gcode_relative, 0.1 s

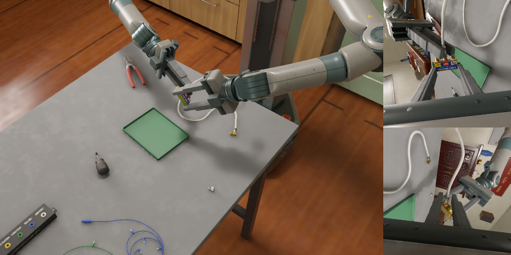R 621 176 135, 18 96 -19, -7 21 98, 22. L 668 197 138, 28 -79 -54, -18 51 -84, 54. Camera 1288 821 1020, -48 -45 -76, -69 72 0

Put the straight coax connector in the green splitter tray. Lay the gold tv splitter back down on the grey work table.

T1 G91 G1 X0.0 Y-0.1 Z0.0
T2 G91 G1 X0.0 Y-0.1 Z0.0 A-0.1 B-0.2 C0.0 S44.1
